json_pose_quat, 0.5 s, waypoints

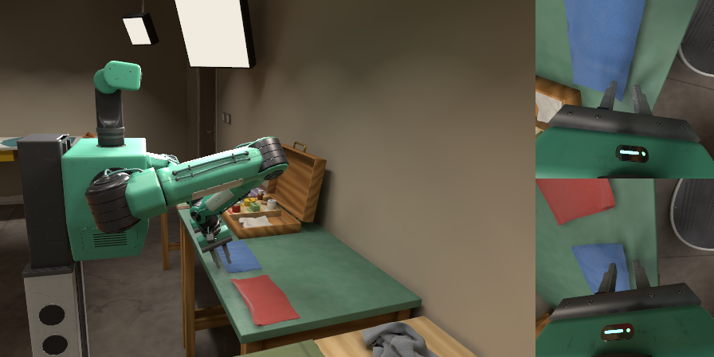R 394 67 28, 33 1 -94, -94 -3 -33, 30. L 390 253 28, 32 2 -95, -94 -4 -32, 30. Base. Camera 150 -1209 648, 29 93 -24, 96 -29 3
{"right": {"position": [0.394, 0.067, 0.028], "rotation": [0.120, -0.709, 0.685, -0.116], "gripper": 0.030}, "left": {"position": [0.390, 0.253, 0.028], "rotation": [0.120, -0.713, 0.682, -0.112], "gripper": 0.030}, "base": [0.000, 0.000, 0.000]}

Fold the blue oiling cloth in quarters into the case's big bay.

{"right": {"position": [0.386, 0.066, 0.059], "rotation": [0.038, -0.718, 0.694, -0.038], "gripper": 0.036}, "left": {"position": [0.382, 0.252, 0.060], "rotation": [0.037, -0.722, 0.690, -0.033], "gripper": 0.036}}
